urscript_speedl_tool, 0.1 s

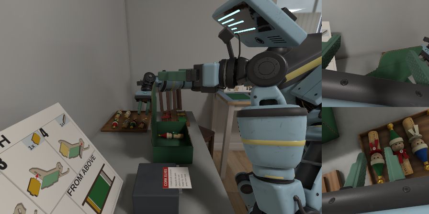R -101 321 840, -13 71 -69, -98 0 19, 31. L 34 66 455, -87 7 49, 50 6 87, 110. Base. Camera 396, -1 33 94, 100 2 0

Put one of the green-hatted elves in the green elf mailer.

speedl(in_tool([-0.002, -0.006, 0.179, 0.00, 0.00, 0.00]), a=5) # right
rq_move(184) # right
speedl(in_tool([0.000, 0.000, 0.000, 0.00, 0.00, 0.00]), a=5) # left
rq_move(0) # left
set_base([0.000, 0.000, 0.00])
